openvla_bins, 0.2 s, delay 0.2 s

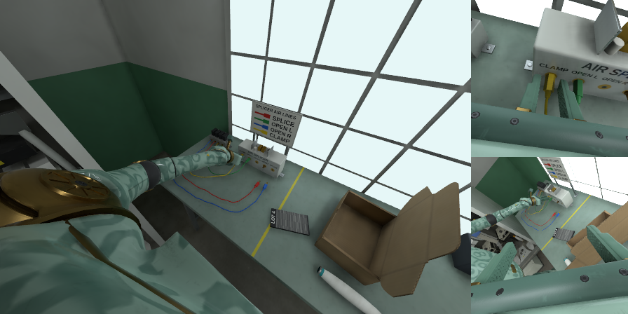R 459 80 160, -50 -13 86, 86 1 50, 110. L 24 -5 847, 47 -1 88, 80 41 -43, 27. Base. Head 37 43. Camera 637, 0 -73 -69

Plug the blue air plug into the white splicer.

128 128 128 128 128 128 255 133 142 103 128 126 125 63 128 128 128 128 128
